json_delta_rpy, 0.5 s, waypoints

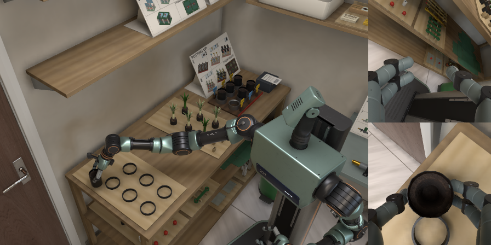R 655 -650 83, 41 -26 -88, -53 -85 0, 50, tips 0 -33 145, 12 34 146, -12 34 146. L 207 51 14, -8 -84 -53, -73 -31 60, 44, tips 0 31 145, 12 -30 147, -12 -30 147. Base. Camera 971 479 1409, -45 -59 -67, -80 60 0

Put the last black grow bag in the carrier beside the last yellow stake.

{"right": {"position": {"x": -13.2, "y": 29.3, "z": 108.9}, "rotation": {"roll": 0.1, "pitch": -0.3, "yaw": 1.9}, "grip": 0.28, "thumb": {"thumb_x": 0.0, "thumb_y": 16.2, "thumb_z": -3.8}, "index": {"index_x": 0.0, "index_y": -13.4, "index_z": -2.8}, "middle": {"middle_x": 0.0, "middle_y": -12.9, "middle_z": -2.2}}, "left": {"position": {"x": -0.2, "y": 0.0, "z": 0.0}, "rotation": {"roll": 0.0, "pitch": -0.1, "yaw": 0.0}, "thumb": {"thumb_x": 0.0, "thumb_y": -0.2, "thumb_z": 0.3}, "index": {"index_x": 0.0, "index_y": -1.0, "index_z": 0.1}, "middle": {"middle_x": 0.0, "middle_y": -1.1, "middle_z": 0.1}}}
